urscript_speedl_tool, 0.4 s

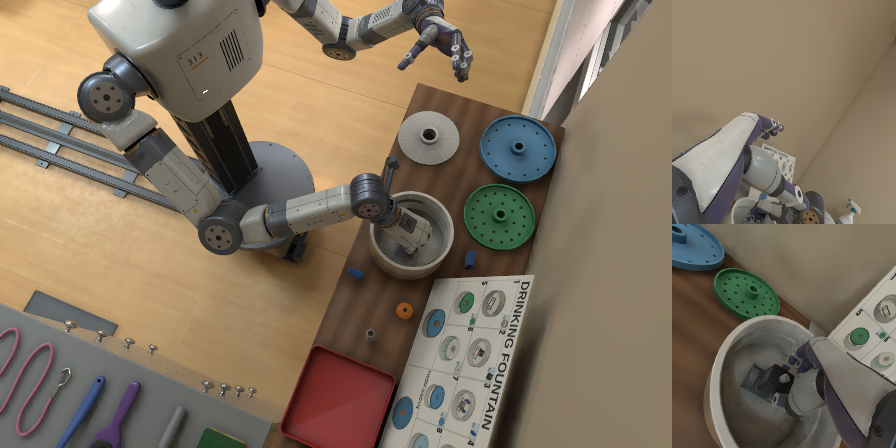R 134 1121 369, 0 100 2, 93 0 -38, 18, tips 15 25 124, 16 70 125, 7 45 62, -10 42 56, -22 42 51. L 154 823 622, -45 -5 -89, -82 42 39, 96, tips 15 12 123, 21 -106 124, 4 -106 125, -13 -107 122, -28 -104 102. Base. Camera 1177, -3 94 34, 100 4 0

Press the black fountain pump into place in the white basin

speedl(in_tool([0.002, -0.003, 0.010, -0.05, -0.01, 0.00]), a=5) # right
rq_move(247) # right
set_thumb([0.000, 0.000, 0.000]) # right
set_index([0.000, 0.000, 0.000]) # right
set_middle([0.000, 0.000, 0.000]) # right
set_ring([0.000, 0.000, 0.000]) # right
set_little([0.000, 0.000, 0.000]) # right
speedl(in_tool([0.000, 0.000, 0.000, 0.00, 0.00, 0.00]), a=5) # left
rq_move(0) # left
set_thumb([0.000, 0.000, 0.000]) # left
set_index([0.000, 0.000, 0.000]) # left
set_middle([0.000, 0.000, 0.000]) # left
set_ring([0.000, 0.000, 0.000]) # left
set_little([0.000, 0.000, 0.000]) # left
set_base([0.000, 0.000, 0.000])
